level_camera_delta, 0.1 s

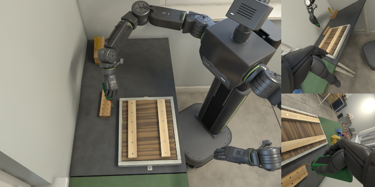R -149 981 636, -24 97 -8, 43 3 -90, 35, tips 20 3 104, 20 50 107, 2 50 108, -12 47 103, -26 46 93. L 369 975 306, 0 100 0, 88 0 -47, 81, tips 13 10 103, 18 -89 104, 3 -90 105, -11 -90 102, -24 -88 86. Base. Camera 1993, 0 84 54, 100 0 0

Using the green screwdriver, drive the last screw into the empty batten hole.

R467526488500500501485t495518498i498490497m501495498r502491496l502498499 L500500500500500500500 B500500500
